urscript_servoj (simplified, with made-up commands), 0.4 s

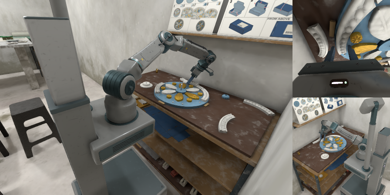R joints -19 65 -48 63 63 89 40, 686 58 55, -15 41 -90, -94 -35 0, 41. Torso joints 402. Base. Camera -199 -502 458, 55 68 -49, 78 -62 2
servoj([-0.3308, 1.1259, -0.8341, 1.1023, 1.1048, 1.5561, 0.7027])
rq_move(161)
set_torso([0.402])
set_base([0.000, 0.000, 0.0000])

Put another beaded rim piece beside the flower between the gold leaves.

servoj([-0.3501, 1.0996, -0.8396, 1.0700, 1.1367, 1.5407, 0.8818])
set_base([0.000, 0.000, 0.0001])
